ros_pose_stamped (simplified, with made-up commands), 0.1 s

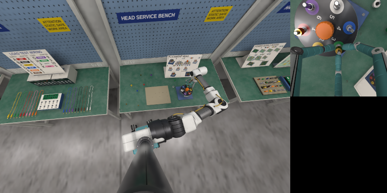R 423 -684 119, 1 0 -100, 98 -21 1, 19, tips 0 -16 199, 15 8 199, -13 7 200. Base. Camera 29 -28 1180, 35 -9 -93, -26 -96 -1
pose: {position: {x: 0.4233, y: -0.6840, z: 0.1187}, orientation: {x: 0.779, y: 0.627, z: 0.002, w: 0.004}}
gripper: {position: 0.0192}
thumb: {thumb_x: 0.0000, thumb_y: -0.0165, thumb_z: 0.1993}
index: {index_x: 0.0146, index_y: 0.0077, index_z: 0.1991}
middle: {middle_x: -0.0132, middle_y: 0.0070, middle_z: 0.1998}
base: {forward: 0.0000, left: 0.0000, turn_left: 0.000}

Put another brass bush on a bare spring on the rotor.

pose: {position: {x: 0.4234, y: -0.6841, z: 0.1188}, orientation: {x: 0.779, y: 0.627, z: 0.002, w: 0.004}}
gripper: {position: 0.0219}
thumb: {thumb_x: 0.0000, thumb_y: -0.0168, thumb_z: 0.1993}
index: {index_x: 0.0151, index_y: 0.0079, index_z: 0.1991}
middle: {middle_x: -0.0152, middle_y: 0.0081, middle_z: 0.1998}
base: {forward: -0.0001, left: 0.0000, turn_left: 0.000}
